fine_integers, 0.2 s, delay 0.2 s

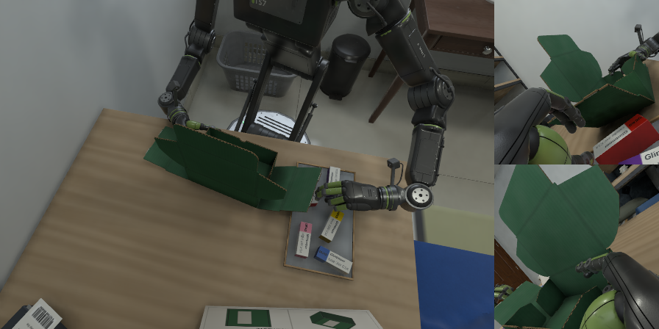R 431 -32 73, -12 99 -12, 96 15 23, 96, tips 15 -10 123, 24 106 124, 6 107 125, -10 40 66, -21 39 60. L 430 345 77, 29 -61 -74, -31 67 -67, 32, tips 15 -23 125, 24 -70 125, 6 -70 126, -9 -40 66, -21 -39 59. Base. Camera 778 271 798, -41 -20 -89, -48 88 2
43057,-3241,7273,-10559,-15275,-12272,9600,1546,-1033,12265,2401,10585,12427,596,10657,12528,-1013,4012,6624,-2114,3921,5967,42983,34463,7685,-5965,27210,-10535,3169,1515,-2327,12458,2359,-6983,12516,640,-7008,12555,-944,-4005,6601,-2096,-3927,5925,0,0,0

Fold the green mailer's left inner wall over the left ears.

43035,-3217,6180,-10727,-14763,-11835,8668,1615,-770,12338,2329,10524,12461,-568,10046,12606,-1074,4120,6789,-2154,3918,5969,43734,31975,8563,-5446,27810,-9963,3981,1515,-1993,12459,2360,-7341,12518,640,-7360,12558,-945,-4005,6606,-2071,-3928,5928,0,2,1
